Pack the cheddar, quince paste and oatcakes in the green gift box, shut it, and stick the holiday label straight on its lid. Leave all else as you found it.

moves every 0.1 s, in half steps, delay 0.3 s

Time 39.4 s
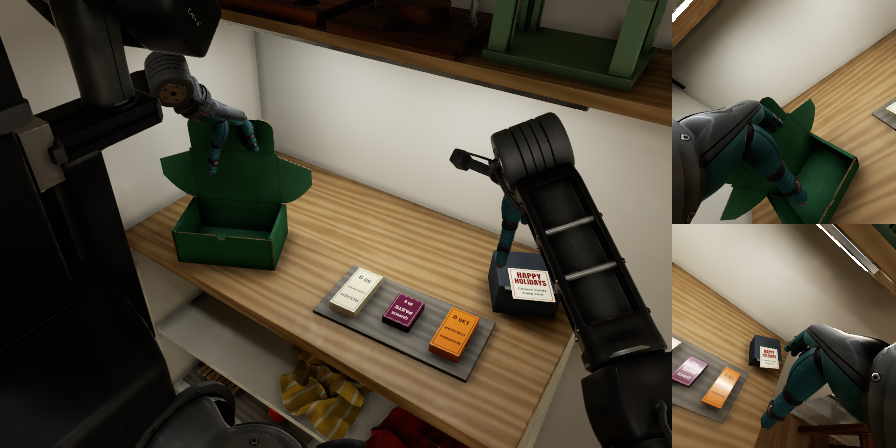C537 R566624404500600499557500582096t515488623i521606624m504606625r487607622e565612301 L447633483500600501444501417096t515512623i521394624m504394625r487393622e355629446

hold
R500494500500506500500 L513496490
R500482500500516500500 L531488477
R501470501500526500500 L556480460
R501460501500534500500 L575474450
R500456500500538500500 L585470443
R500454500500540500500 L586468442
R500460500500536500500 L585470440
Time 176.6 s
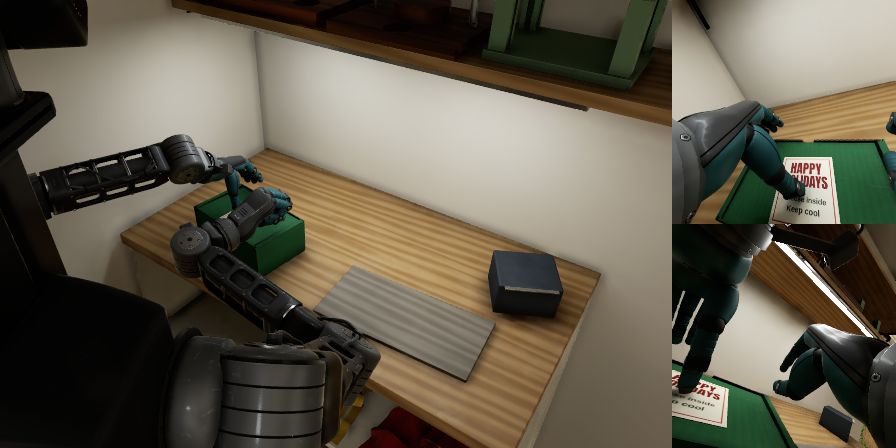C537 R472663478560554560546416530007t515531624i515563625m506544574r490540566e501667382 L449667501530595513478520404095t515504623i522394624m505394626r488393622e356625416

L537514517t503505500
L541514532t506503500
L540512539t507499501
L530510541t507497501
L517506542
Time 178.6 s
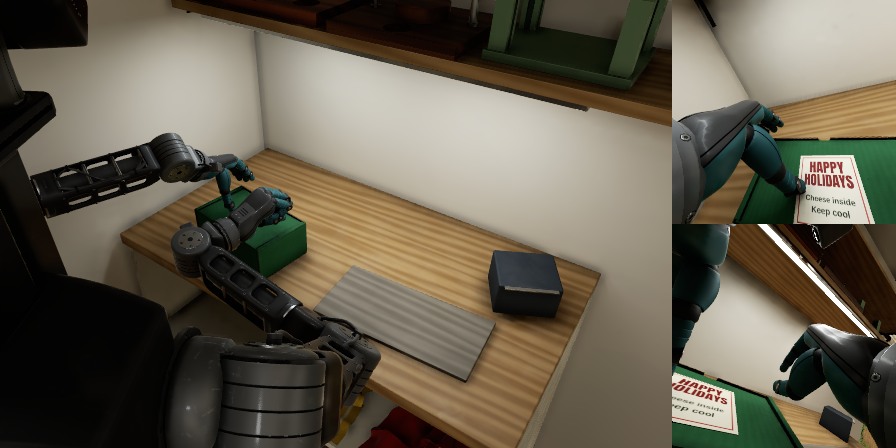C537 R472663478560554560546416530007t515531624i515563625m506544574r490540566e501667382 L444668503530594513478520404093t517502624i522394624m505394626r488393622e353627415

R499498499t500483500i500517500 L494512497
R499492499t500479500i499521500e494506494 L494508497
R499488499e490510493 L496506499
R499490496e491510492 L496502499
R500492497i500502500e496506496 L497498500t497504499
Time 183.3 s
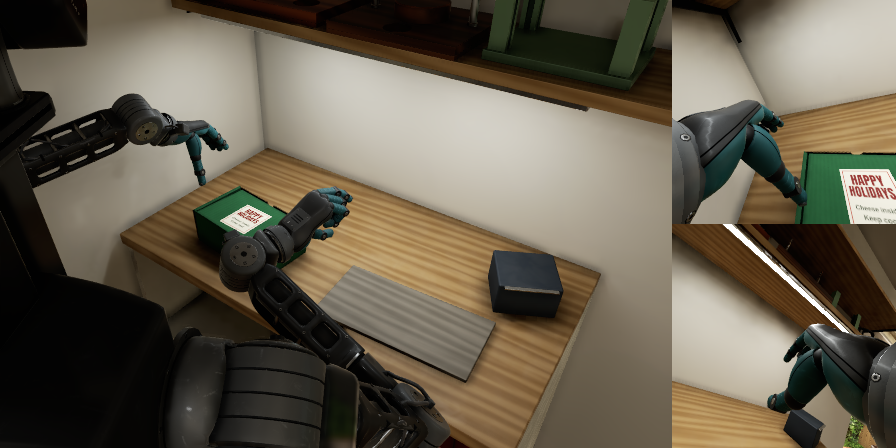C537 R500648452560554560546416530040t515509624i515584626m506544574r490540566e524674358 L429650508530595513478520405096t515513623i522394624m505394626r488393622e345620415

hold
hold
hold
hold
hold
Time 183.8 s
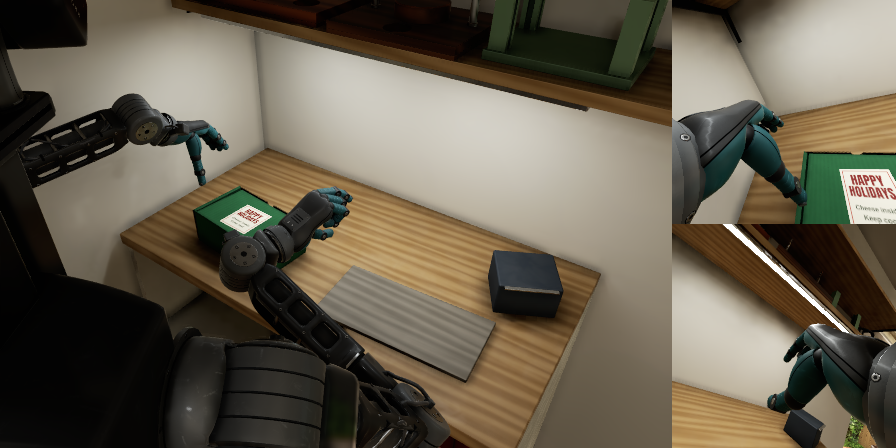C537 R500648452560554560546416530040t515509624i515584626m506544574r490540566e524674358 L429650508530595513478520405096t515513623i522394624m505394626r488393622e345620415

done
